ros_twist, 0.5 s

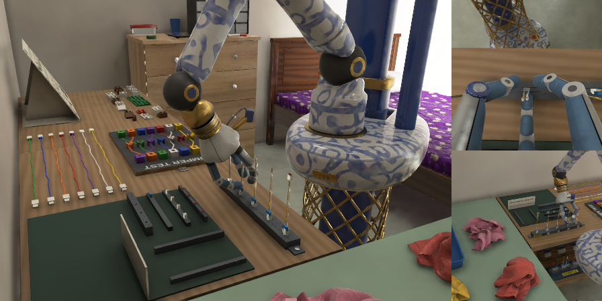R 359 -106 52, -47 28 -84, 80 53 -28, 21, tips 0 -19 147, 17 9 147, -15 9 146. Camera 1073 298 430, -79 -50 -36, -54 84 1

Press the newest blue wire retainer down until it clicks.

twist: {linear: {x: -0.001, y: 0.000, z: -0.005}, angular: {x: 0.00, y: 0.00, z: 0.00}}
gripper: {position: 0.023}
thumb: {thumb_x: 0.000, thumb_y: 0.000, thumb_z: 0.000}
index: {index_x: 0.000, index_y: 0.000, index_z: 0.000}
middle: {middle_x: -0.002, middle_y: 0.000, middle_z: 0.000}
